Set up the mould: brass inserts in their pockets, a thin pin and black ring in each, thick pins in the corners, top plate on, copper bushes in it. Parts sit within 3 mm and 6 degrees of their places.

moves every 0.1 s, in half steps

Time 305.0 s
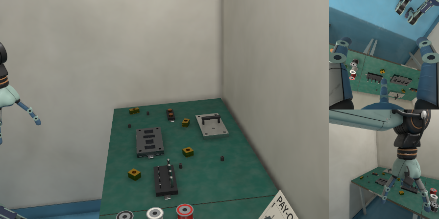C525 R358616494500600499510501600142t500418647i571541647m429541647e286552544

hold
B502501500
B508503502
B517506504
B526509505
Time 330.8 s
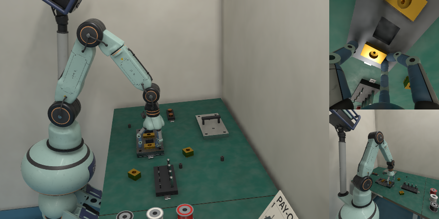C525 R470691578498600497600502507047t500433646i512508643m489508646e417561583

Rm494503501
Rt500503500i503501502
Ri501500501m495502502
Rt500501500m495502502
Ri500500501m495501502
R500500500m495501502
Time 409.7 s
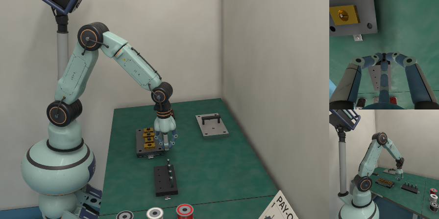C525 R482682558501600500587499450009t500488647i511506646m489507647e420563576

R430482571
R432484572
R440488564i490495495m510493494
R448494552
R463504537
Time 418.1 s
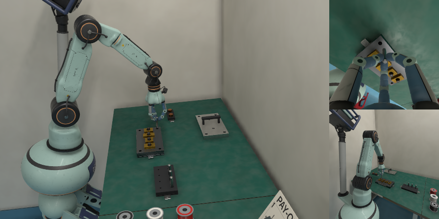C525 R472678618500600499543500410005t500491646i511506646m491505646e411558592

R495514533
R498510514
R500504504500500500500t500517490i476488483
R500500500
hold
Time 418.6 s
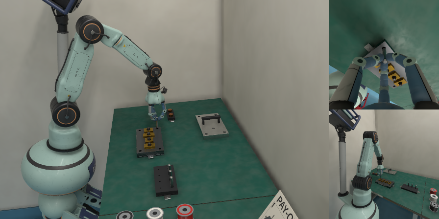C525 R472679621500600500543500410005t500491646i510507646m491505646e413559594

hold
R497504501500500496500
R497508503499500493500
R497510503
R497512501498500499500
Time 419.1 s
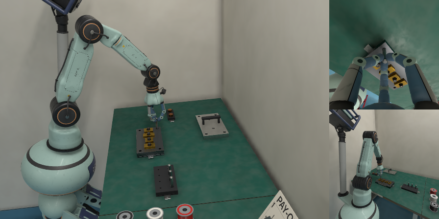C525 R471681622503600499543498410005t500491646i510507646m491505646e412559594

R500514500
R500518500
R500520500
R500518500
R501512498
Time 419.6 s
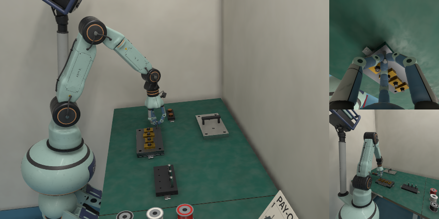C525 R471686622503600498543497410005t500491646i510507646m491505646e415561596

hold
R500500500
hold
Rt500513493i481490488m518491489
Rt500504498i493496497m506497497
Rt500499500i501500500m499500500
R500500500t500497500i503502500m498501500
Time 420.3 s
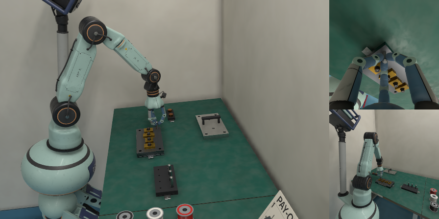C525 R471686622503600498543497410008t500490647i511507647m489506647e415561596

R500498500t500495500i504503500m496502500
R500490500t500492500i506503500m495503500
R500480500t500494500i504502500
R500474500i501500500
R502470496
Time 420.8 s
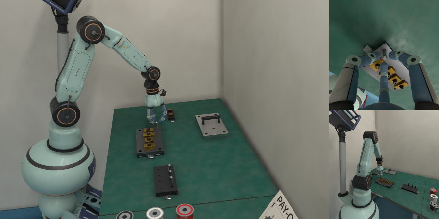C525 R471682622503600498543497410021t500482647i517510646m484509647e413560595

R505468476
R506470453
R511476425
R515488405
R517496395501500503500
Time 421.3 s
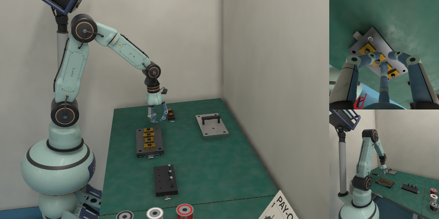C525 R473676606503600499543498410021t500481646i516509646m484509647e408557589

R518500393
R518502391
R518504391
R518502393
R518502391
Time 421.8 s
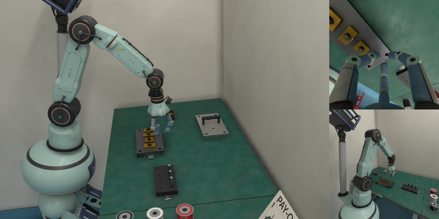C525 R478676577502600500543499410021t500481646i516509646m484509647e410557583

R518502391500500500500
R518504393
R519502389
R518502393497500501500
R518504393
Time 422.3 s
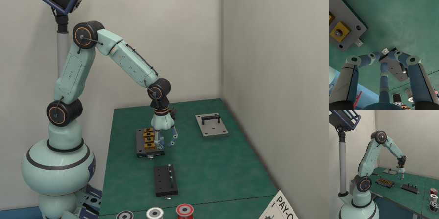C525 R482676547501600500544500410021t500481646i516509646m484509647e417561574

R517506395499500502500
R517510405
R513516425
R507524455
R503530482
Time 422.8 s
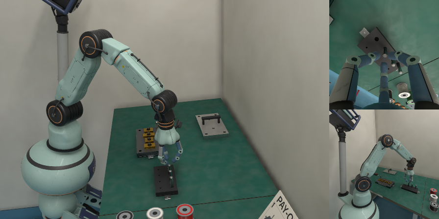C525 R485679526500600501543501410021t500481646i516509646m484509647e425568563

R500530496
R500526500
R499516502
R500506500
hold
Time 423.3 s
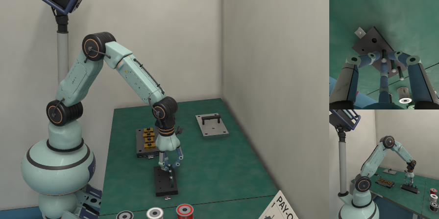C525 R485685524500600500544500410021t500481646i516509646m484509647e427570562

hold
R500502500t500505500i496498500m505498500
R500504500
Rt500505500i496497500m505497500
Rt500505500i496497500m505497500
Rt500505500i496497500m505497500
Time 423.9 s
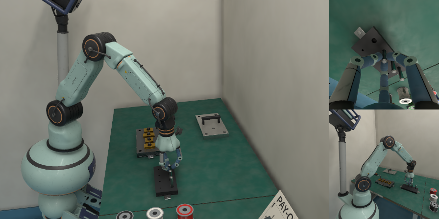C525 R485686524500600500544500410010t500487647i512507647m489507647e427570562

Rt500500499i498499500m501499500
Rt500507496i491495494m509494494
R500500500t500514492i482490488m518489487
R500490500t500519489i477487483m524486482
R500478500m523487483
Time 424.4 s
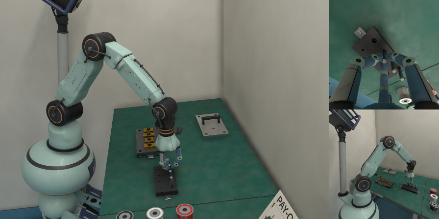C525 R485685524500600500544500410006t500489646i510506646m491505646e427570562

R499472502
R498470504
R492464519
R485458537
R474466563
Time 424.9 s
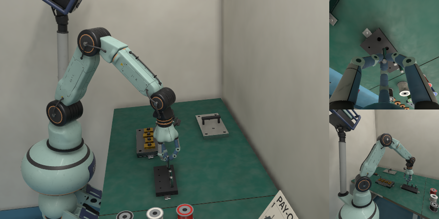C525 R484677527500600500544500410006t500489646i510506646m491505646e421565566

R466476583
R464488593
R464494593
R462498595
R462498595
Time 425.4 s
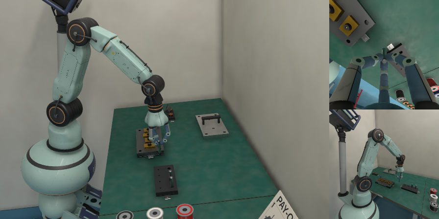C525 R474673553501600499544499410006t500489646i510506646m491505646e409557578

R462498595i479486484
R462498593
R462498595
R463498595
R463498595
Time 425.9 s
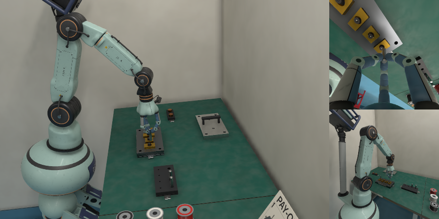C525 R464672579501600499544499410006t500489646i510506646m491505646e398553584

R463498595
R462498595501500503500
R462498595
R463502595
R464506593
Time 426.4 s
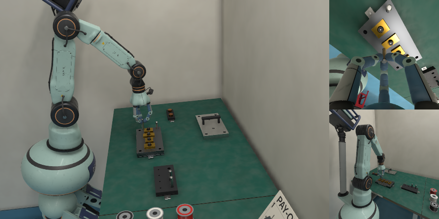C525 R454672605500600499544499410006t500489646i510506646m491505646e393552585

R470518580
R476530564
R487532538
R495528517
R498516506
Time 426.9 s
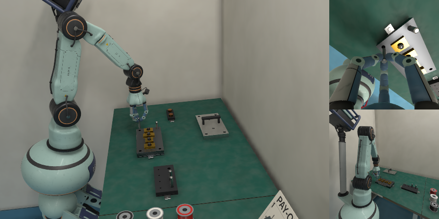C525 R449679619500600500544500410006t500489646i510506646m491505646e398553589

hold
R500500500
hold
R500502500
R500506500
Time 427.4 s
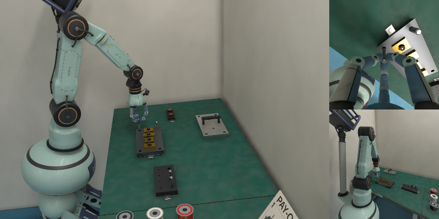C525 R449680620500600500544500410006t500489646i510506646m491505646e398553589

R498510499498500499500
R499510502
R499510502
R500514500
R501518498i479485484m523488484
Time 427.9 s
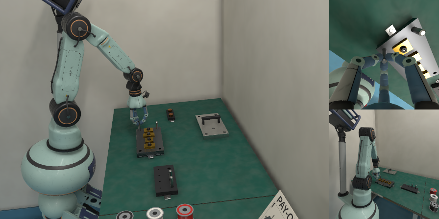C525 R449683620500600499544499410006t500489646i510506646m491505646e401554590

R500520500
R500518500
R500512500
hold
hold
Rt500513493i484489489m517491489
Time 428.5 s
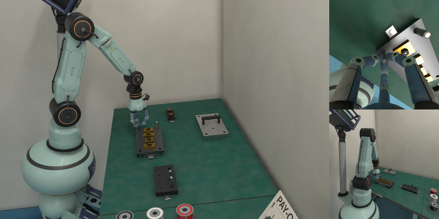C525 R449686620500600499544499410006t500489646i510506646m491505646e404555592

R500498500t500505498i494496497m506497497
Rt500499500i501500500m499500500
R500498500t500497500i503501500m497501500
R500490500t500495500i504502500m496502500
R500480500t500495500i504503500m494503500
R500474500m496503500
R501472498
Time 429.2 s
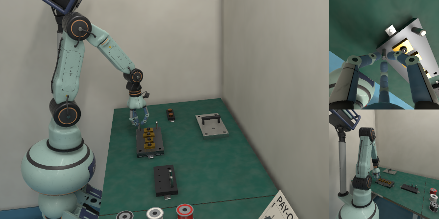C525 R449683620500600499543499410019t500482646i515509646m485508647e401554590

R505470487
R512470470
R520474446
R529484423
R534492410
